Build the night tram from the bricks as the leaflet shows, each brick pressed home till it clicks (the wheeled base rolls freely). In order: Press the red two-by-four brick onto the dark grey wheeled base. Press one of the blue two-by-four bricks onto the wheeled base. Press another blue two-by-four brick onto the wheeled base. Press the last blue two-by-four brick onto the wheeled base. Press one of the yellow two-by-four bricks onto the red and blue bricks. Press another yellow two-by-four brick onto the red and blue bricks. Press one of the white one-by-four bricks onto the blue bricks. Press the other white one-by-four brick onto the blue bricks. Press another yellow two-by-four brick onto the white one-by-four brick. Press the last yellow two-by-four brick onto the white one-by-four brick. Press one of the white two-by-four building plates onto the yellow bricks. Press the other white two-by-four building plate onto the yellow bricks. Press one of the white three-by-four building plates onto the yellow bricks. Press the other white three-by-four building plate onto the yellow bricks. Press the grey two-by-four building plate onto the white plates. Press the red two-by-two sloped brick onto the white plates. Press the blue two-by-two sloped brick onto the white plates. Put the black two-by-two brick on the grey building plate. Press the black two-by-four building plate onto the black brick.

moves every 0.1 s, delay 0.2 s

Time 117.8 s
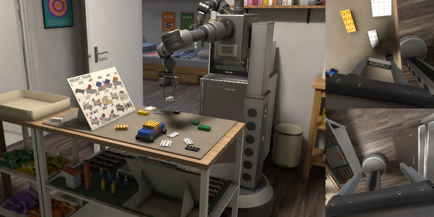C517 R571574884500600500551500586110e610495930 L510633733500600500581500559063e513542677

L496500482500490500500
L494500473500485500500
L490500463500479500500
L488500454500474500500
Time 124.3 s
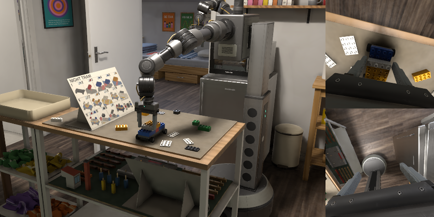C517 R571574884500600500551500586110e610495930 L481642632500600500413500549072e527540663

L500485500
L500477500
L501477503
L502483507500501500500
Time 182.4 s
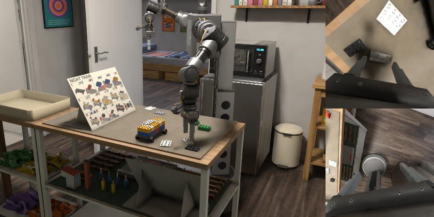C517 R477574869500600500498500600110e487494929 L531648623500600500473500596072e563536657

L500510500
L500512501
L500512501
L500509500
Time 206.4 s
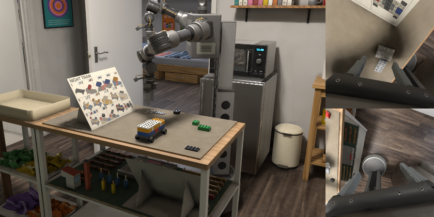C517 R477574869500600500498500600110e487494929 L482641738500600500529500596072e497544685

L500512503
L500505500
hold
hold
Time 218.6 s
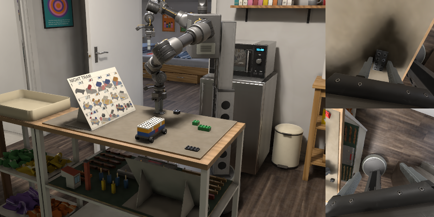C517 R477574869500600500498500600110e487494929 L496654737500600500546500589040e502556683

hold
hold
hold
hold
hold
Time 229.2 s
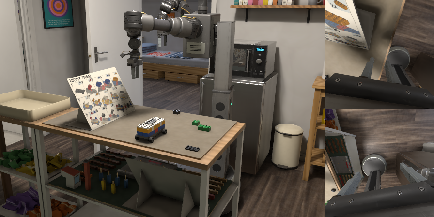C517 R505574904500600500536500593110e536494956 L457609772500600500549500587032e459518715

L500500498 B500500469
R499500498 L500500498 B500500484
L500500497500499500500
hold
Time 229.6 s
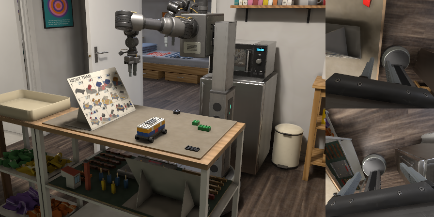C517 R518574914500600500549500587110e556494960 L452608790500600500561500579032e445518734

hold
hold
hold
L497496501500500500515
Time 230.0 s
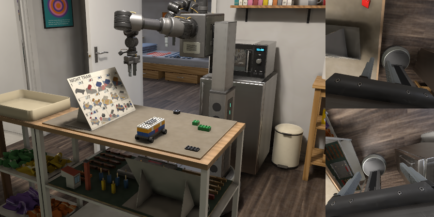C517 R518574914500600500549500587110e556494960 L452609789500600500561500580032e445518733

L492493501500501500500e501491501
L485488501500502500500e502485502
L478487503500503500500e502485502
L468492505500503500500e500492504
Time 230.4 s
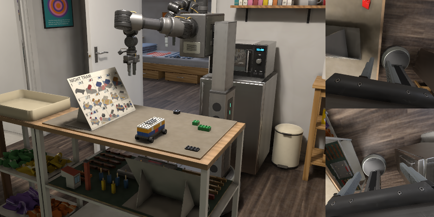C517 R518574914500600500549500587110e556494960 L451607789500600500561500579040e446517733

L461501505500504500500e497499508
L454511506500505500500
L450522506500505500500
L448533506500505501500
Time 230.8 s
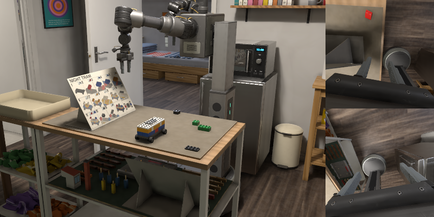C517 R518574914500600500549500587110e556494960 L439604791500600500564500577047e446513735

L449542506500505501500
L451550506500505501500
L453555506500505501500
L460554505500505501500
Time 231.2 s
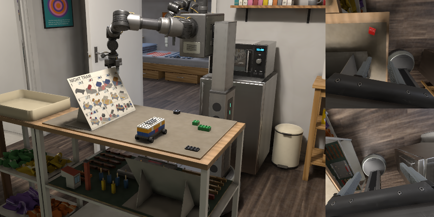C517 R518574914500600500549500587110e556494960 L419616794501600500570499572047e441520744

L467551504500504501500
L476542503
L484533503500502501500
L492523502
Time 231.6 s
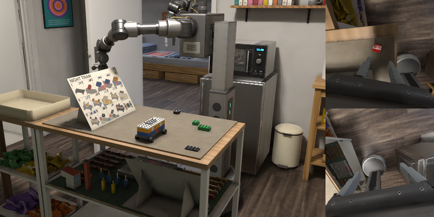C517 R517574914500600500549500587110e556494960 L402637796501600500574499567047e438534759

L497514500
L500507500
hold
hold
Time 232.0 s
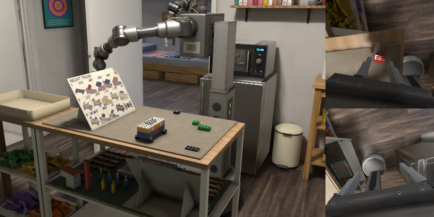C517 R518574914500600500549500587110e556494960 L398647797501600500575500566047e438542766

hold
hold
L501502499500499501500
L501506499
L502511498500499500500
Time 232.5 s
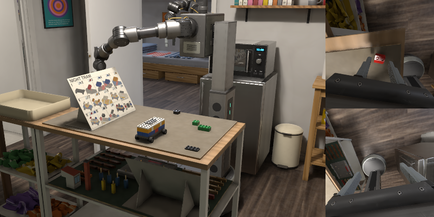C517 R518574914500600500549500587110e556494960 L398648797500600500575500566047e438543766

L501513499
L500513500
L500510501
L500506500
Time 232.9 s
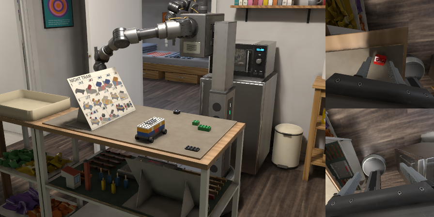C517 R518574914500600500549500587110e556494960 L398652796500600500574500567047e438545766

hold
hold
L501499500500500500474
hold
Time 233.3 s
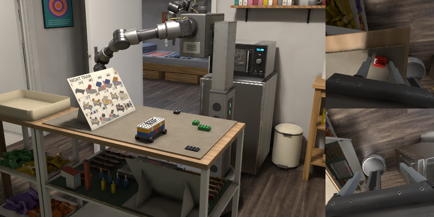C517 R518574914500600500549500587110e556494960 L398654797500600500575500567047e439548767

hold
hold
hold
L500500500
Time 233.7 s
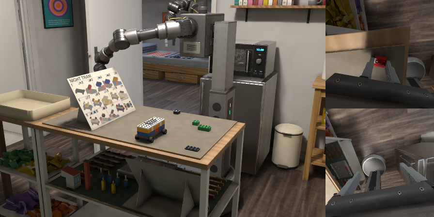C517 R518574914500600500549500587110e556494960 L398654797500600500574500567031e439547767

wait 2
L500495500500499500500
L501487500500498500500
L502475501500494500500
L504464501500489500500
L505454502500481500500
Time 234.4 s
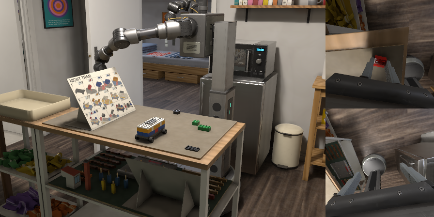C517 R518574914500600500549500587110e556494960 L398651797500600500573500568031e438546766

L507448503500475500500
L509446504500469499500
L511446504500464499500
L512446505500461499500e503468487
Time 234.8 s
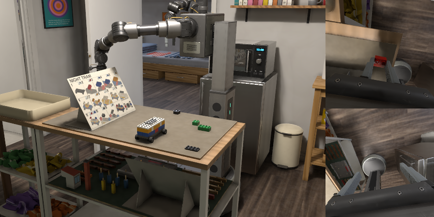C517 R518574914500600500549500587110e556494960 L400632798499600500551500586031e438535759

L512446505500461500500e504460493
L511447505500462499500e505458497
L511449504500465499500e506460499
L509458504500471499500e506467501
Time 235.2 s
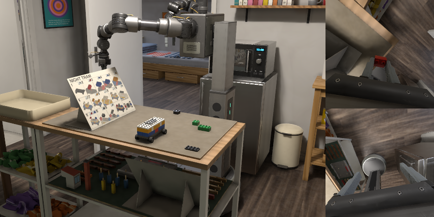C517 R518574914500600500549500587110e556494960 L405611799499600500501500600031e439523753

L507468502499477499500e506472502
L504481502500484499500e504483502
L503491501500490500500
hold
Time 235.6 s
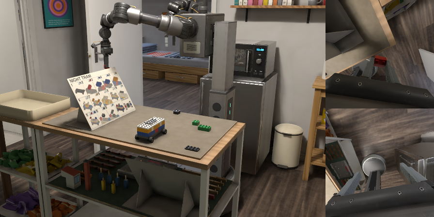C517 R518574914500600500549500587110e556494960 L408595801500600500463500593031e442509753

L500499500
hold
hold
B499500500
B492500500
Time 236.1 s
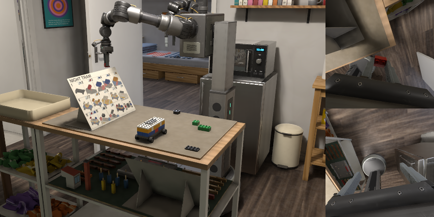C517 R518574914500600500549500587110e556494960 L409594801499600500457500590031e442507753

B480500500
B466500500
L505496497 B453500500
B444500500
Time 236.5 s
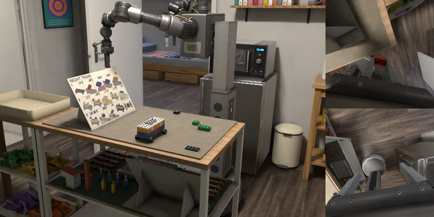C517 R520575913501600500549500587110e559494958 L411594800500600500458500591031e445507751

B440500500
B441500500
B444500500
B451500500
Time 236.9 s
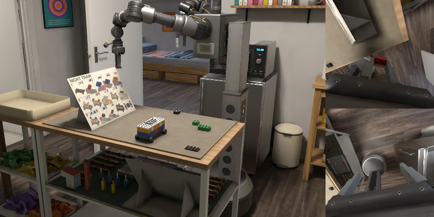C517 R541574901500600500549500587110e579494947 L432593788499600500458500591031e465507740

B461500500
B475500500
hold
B498500510
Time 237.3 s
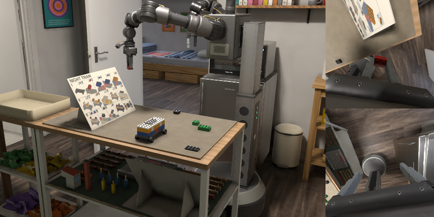C517 R560574890500600500549500587110e597494937 L451593777499600500458499591031e484507729

B501500527
R496501500 L498502499500499499500 B501500544
B501500556
L502499494 B500500561
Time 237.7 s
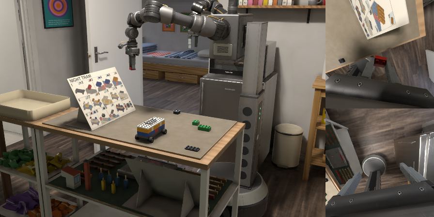C517 R558574888500600500546500589110e595494935 L453593771500600499455500589031e488507723

B499500560
B500500551
B500500536
L500499504 B500500517
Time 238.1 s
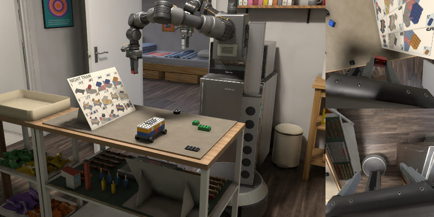C517 R543574874500600500530500595110e571494928 L460594740500600500439500579031e502507701

hold
R502500502 L501499503
hold
hold
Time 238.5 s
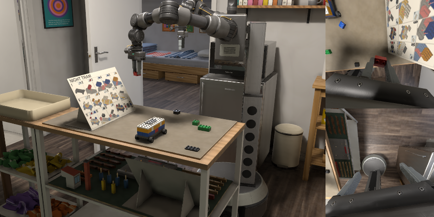C517 R537574868500600500523500597110e561494923 L464594730500600500434500575031e509507693

L499500499
hold
hold
hold
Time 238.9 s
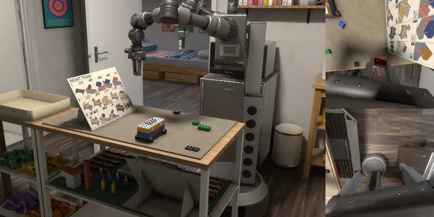C517 R538574869500600500523500597110e562494924 L463594731500600500434500575031e509507693

L500501497500497500500
L500504491500494500500
L500508482501489500500
L500512474501483500500
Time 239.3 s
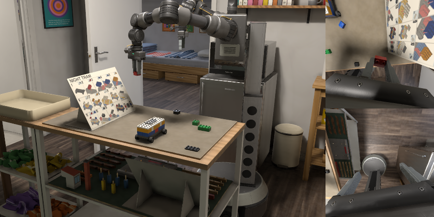C517 R538574869500600500523500597110e562494924 L463593730500600500433500574031e509507693

L501515464502475500500
L501518457502469500500
L501520451503464501500
L501522448503460501500
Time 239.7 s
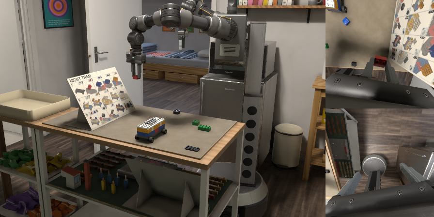C517 R538574869500600500523500597110e562494924 L463598721500600501418499557031e511511686

L502521447503457500500
L503520447503455500500e520515474
L504518449503455500500
L505516451503454499500
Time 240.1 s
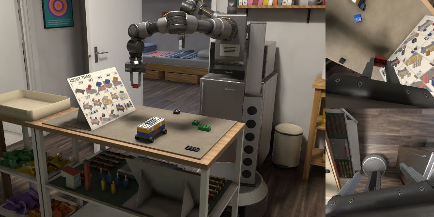C517 R538574869500600500523500597110e562494924 L463606700498600505400497505031e518519674

L506515452503454498500
L507514453503453498500
L508513454502453498500
L508512454502453498500
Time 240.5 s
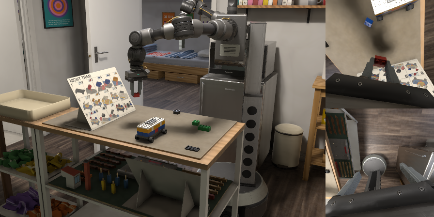C517 R538574869500600500523500597110e562494924 L465613680495600507417500444031e525525665

L509511454502453497500
L510510455502452497500e506507495
L511509456501451496500
L511509457500452496500
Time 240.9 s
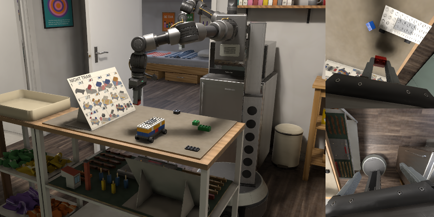C517 R538574869500600500523500597110e562494924 L468618661494600507469505405031e530531661

L513509458499452496500
L513507460499453496500
L514507463499455496500
L514509468498459497500e490513508
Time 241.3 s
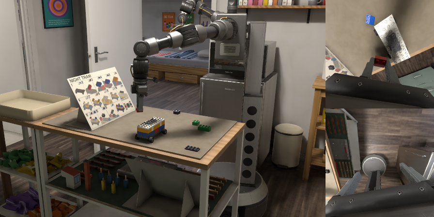C517 R538574869500600500523500597110e561494924 L473623641496600504544505410031e529535662

L511512476497468497500e490514510
L508515483498477498500e489516511
L504514491499489499500
L502512496
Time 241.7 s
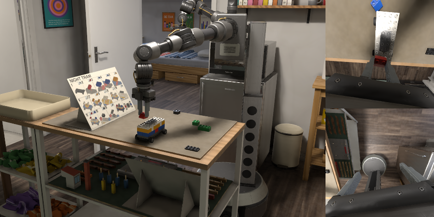C517 R538574869500600500523500597110e562494924 L478626630499600501581501441031e526540665

L500507500
hold
hold
hold
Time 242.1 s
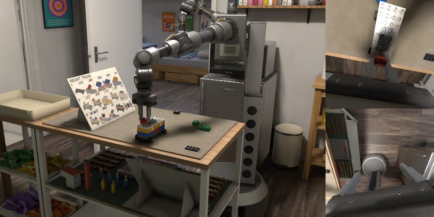C517 R538574869500600500523500597110e562494924 L479631628500600500586500449031e523544668

hold
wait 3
L500503499
L500505498
L499506499
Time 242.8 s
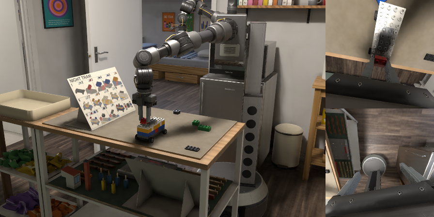C517 R538574869500600500523500597110e562494924 L479631628500600500586500449031e523545668

L499505499
L499505500
L500504500
L501502499
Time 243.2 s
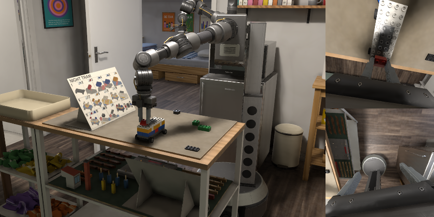C517 R538574869500600500523500597110e562494924 L478633627500600500586500449031e522547670

L503501498
L502501499
L501501500
L500504500
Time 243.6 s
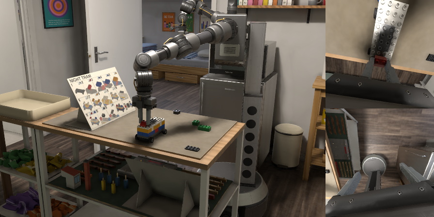C517 R538574869500600500523500597110e562494924 L478634627500600500586500449031e522548670

L500507500
L500509501
L500510500
hold
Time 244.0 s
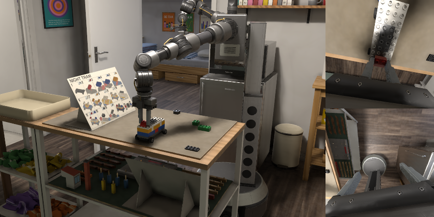C517 R538574869500600500523500597110e562494924 L478635627499600500586501449031e522548671

hold
L499504499
L499501499
L500500500
